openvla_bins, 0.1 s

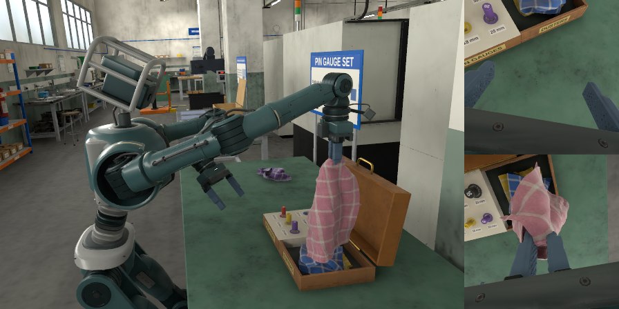R 276 25 976, 5 96 26, 13 26 -96, 13. L -2 145 1186, 61 78 -14, -51 26 -82, 110. Base. Camera 634, -5 -96 -26

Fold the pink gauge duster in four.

128 128 128 128 128 128 15 128 128 128 128 128 128 255 128 128 128
